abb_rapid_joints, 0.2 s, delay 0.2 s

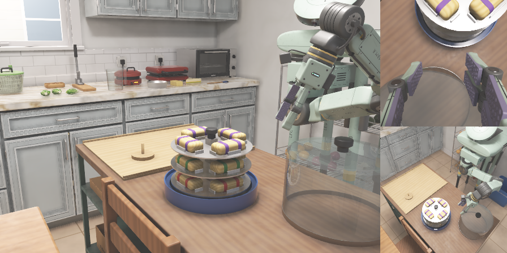R joints -84 105 59 80 63 104 35, 661 292 227, 28 -27 -92, -70 -72 0, 58. Torso joints 587. Base. Camera 1287 826 417, -53 -81 -26, -84 55 0
MoveAbsJ [-84.4,105.1,59.4,79.7,63.2,103.9,35.4], vmax, fine, tool0;
g_MoveTo 57.6;
Set_torso [587.1];
Set_base [0.0,0.0,0.0];

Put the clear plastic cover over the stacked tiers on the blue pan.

MoveAbsJ [-96.0,100.0,55.3,83.0,64.0,97.9,29.4], vmax, fine, tool0;
Set_base [0.0,0.1,0.0];
